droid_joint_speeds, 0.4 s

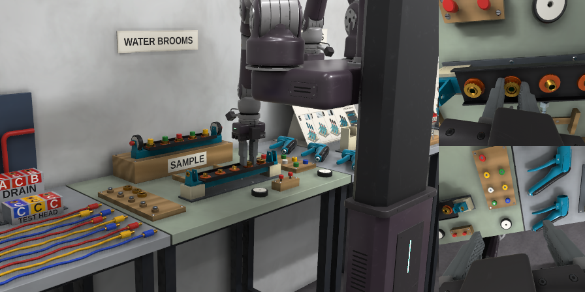R joints 28 29 16 111 0 24 -28, 377 -357 1076, 0 0 -100, 0 -100 0, 94. L joints -38 57 40 65 -1 18 -155, 383 -66 872, 1 0 -100, 25 97 0, 24. Torso joints 882. Base. Camera -739 1107 1298, 71 -66 -23, -68 -73 0

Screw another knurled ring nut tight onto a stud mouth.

[0.00, 0.00, 0.00, 0.00, 0.00, 0.00, 0.01, 0.00, 0.02, 0.00, 0.00, 0.01, 0.08, -0.01, 0.77, 0.64, 0.000, 0.000, 0.000, 0.000]
